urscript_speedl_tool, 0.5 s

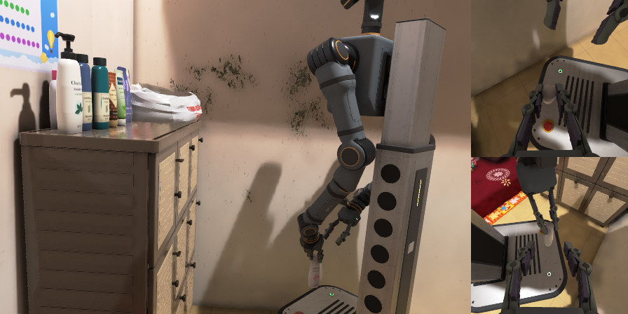R 430 534 1320, -62 67 -41, -55 0 83, 55. L 354 597 1268, 32 79 52, 85 0 -52, 23. Camera 1049, 1 16 99, 100 -6 0

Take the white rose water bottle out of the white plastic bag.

speedl(in_tool([-0.068, 0.000, 0.061, 0.00, 0.00, 0.00]), a=5) # right
rq_move(122) # right
speedl(in_tool([-0.057, -0.001, 0.071, 0.00, 0.00, 0.00]), a=5) # left
rq_move(255) # left
